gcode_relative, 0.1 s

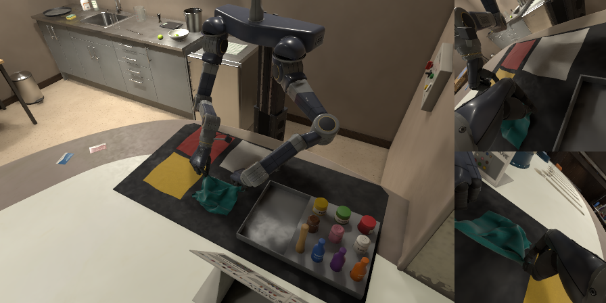R 482 96 67, 1 6 -100, 97 22 2, 0, tips 14 31 124, 18 45 124, 6 45 63, -10 43 56, -22 42 51. L 423 280 69, 0 -1 -100, 37 93 -2, 0, tips 7 -51 122, 19 -36 120, 6 -46 63, -10 -43 56, -22 -42 51. Base. Camera 1011 797 989, -51 -53 -67, -69 72 -4

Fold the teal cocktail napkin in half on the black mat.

T1 G91 G1 X-6.4 Y-0.8 Z-4.8
T2 G91 G1 X-6.0 Y-1.3 Z-6.1
